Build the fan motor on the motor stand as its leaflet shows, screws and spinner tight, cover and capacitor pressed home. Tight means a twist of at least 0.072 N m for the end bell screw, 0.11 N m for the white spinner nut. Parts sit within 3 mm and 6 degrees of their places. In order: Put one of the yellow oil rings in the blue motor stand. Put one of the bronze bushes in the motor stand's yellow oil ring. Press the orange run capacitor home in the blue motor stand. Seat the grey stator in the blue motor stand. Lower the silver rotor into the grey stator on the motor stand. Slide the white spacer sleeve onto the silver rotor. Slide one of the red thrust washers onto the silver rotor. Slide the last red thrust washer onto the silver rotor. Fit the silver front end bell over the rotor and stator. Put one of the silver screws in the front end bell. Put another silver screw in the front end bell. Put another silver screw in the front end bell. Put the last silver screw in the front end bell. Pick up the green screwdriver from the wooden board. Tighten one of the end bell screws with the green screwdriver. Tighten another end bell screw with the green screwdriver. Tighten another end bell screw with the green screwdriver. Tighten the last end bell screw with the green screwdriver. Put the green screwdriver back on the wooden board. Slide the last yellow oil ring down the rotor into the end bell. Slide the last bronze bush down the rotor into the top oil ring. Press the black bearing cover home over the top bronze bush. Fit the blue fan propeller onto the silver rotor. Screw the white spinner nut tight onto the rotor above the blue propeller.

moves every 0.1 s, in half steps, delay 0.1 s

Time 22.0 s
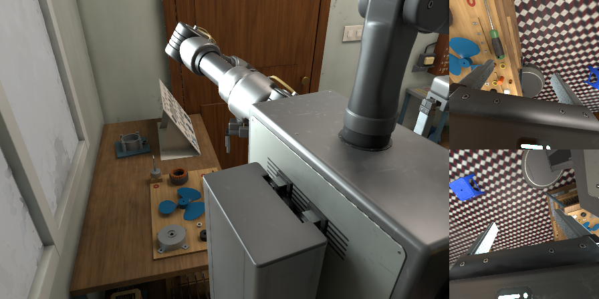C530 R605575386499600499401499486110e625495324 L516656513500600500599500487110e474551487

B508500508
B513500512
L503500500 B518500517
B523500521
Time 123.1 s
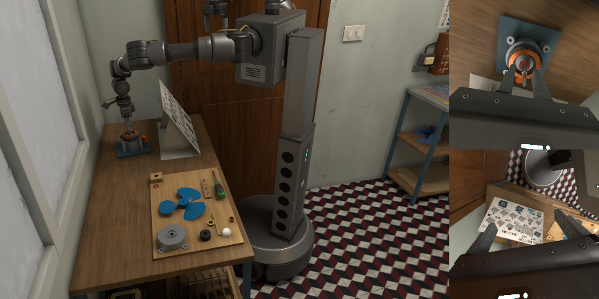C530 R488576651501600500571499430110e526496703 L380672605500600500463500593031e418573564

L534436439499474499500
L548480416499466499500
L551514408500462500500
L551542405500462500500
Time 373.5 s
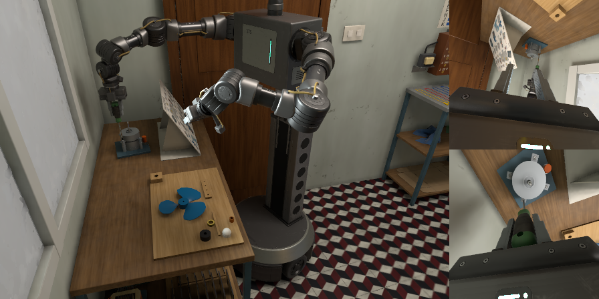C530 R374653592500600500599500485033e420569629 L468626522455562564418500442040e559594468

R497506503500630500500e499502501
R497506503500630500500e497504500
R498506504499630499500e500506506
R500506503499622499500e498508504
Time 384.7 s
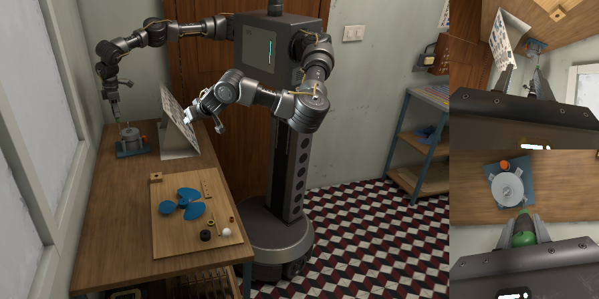C530 R373653592500600500521500402033e420570629 L468626522455562564418500442040e559594468

Re498502504
R499506501
R500506500500502500500
hold
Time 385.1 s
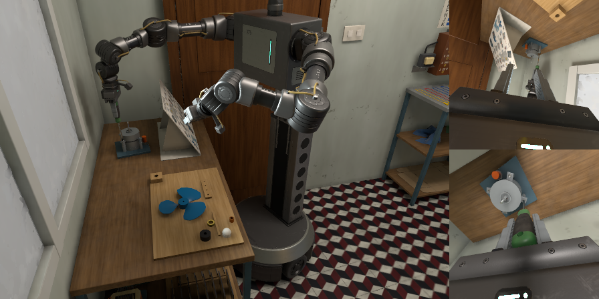C530 R373653592500600500507500400033e420570629 L468626522455562564418500442040e559594468

hold
hold
R500494500499450499500
R499484499499400499500
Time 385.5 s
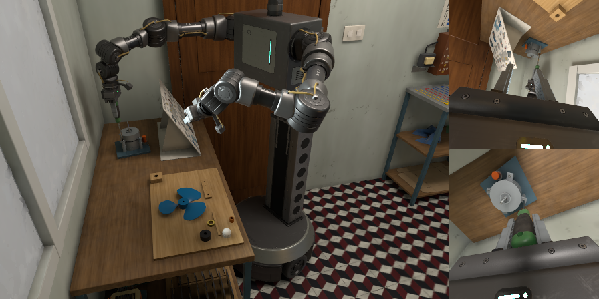C530 R373653592500600500518500402033e420569630 L468626522455562564418500442040e559594468

R500486497500376500500
R503496497500374500500
R504502499500372500500
R503502500500372500500e497488506
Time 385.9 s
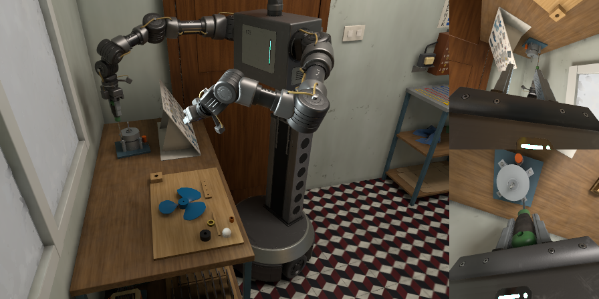C530 R373652592500600500587500451033e420564630 L468626522455562564418500442040e559594468

R503500500499374501500e498500507
R501500501500374500500
R501500501500372500500e498496504
R504500502500370500500e498500504
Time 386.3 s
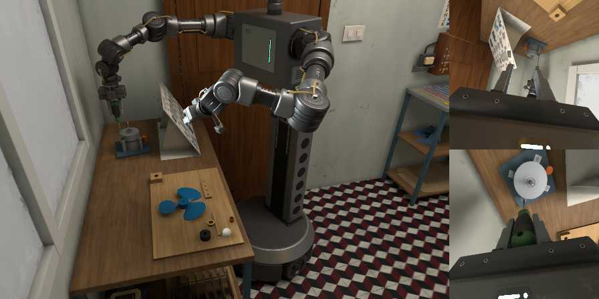C530 R374652592500600500593500537033e420564630 L468626522455562564418500442040e559594468

R504498502500372500500e497498508
R501498501500372500500e497494506
R501500504500372500500e498500504
R500500503500372500500e497500506
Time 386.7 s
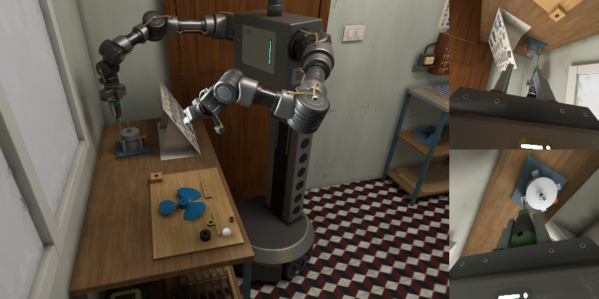C530 R374652592500600500530500596033e420563632 L468626522455562564418500442040e559594468

R500504503500372500500e499504501
R500508503500386500500e499506501
R500508500500462500500e497516500
R501508499500544500500
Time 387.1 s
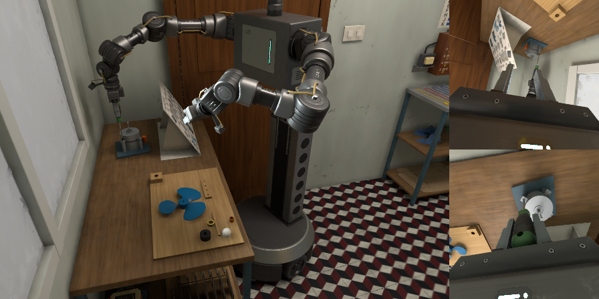C530 R374653593500600500469500595033e419565632 L468626522455562564418500442040e559594468

R500508497500592500500
R500506497500602500500
R499506499500604500500
R499506499499604501500e498508504
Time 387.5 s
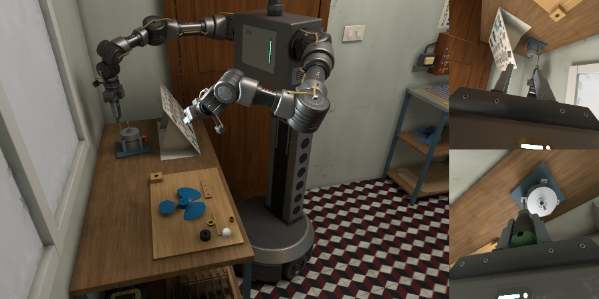C530 R374653592500600501529499596033e420569630 L468626522455562564418500442040e559594468

R499506499499604501500e497498506
R499506499500604500500
R496506498499606499500e503506494
R496506498499598499500
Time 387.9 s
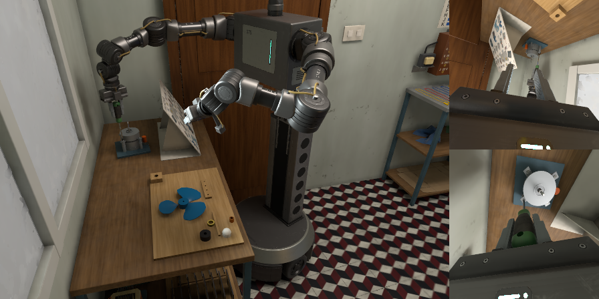C530 R374653592500600500584500554033e420569630 L468626522455562564418500442040e559594468

R499506499500566500500e500498500
hold
R500506500500508500500
hold
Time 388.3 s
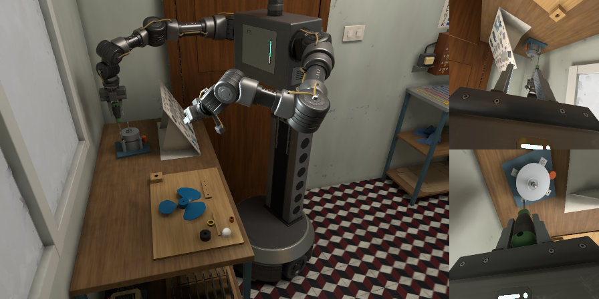C530 R374653592500600500596500528033e420569630 L468626522455562564418500442040e559594468

hold
R500498500
R500488500
R500466500
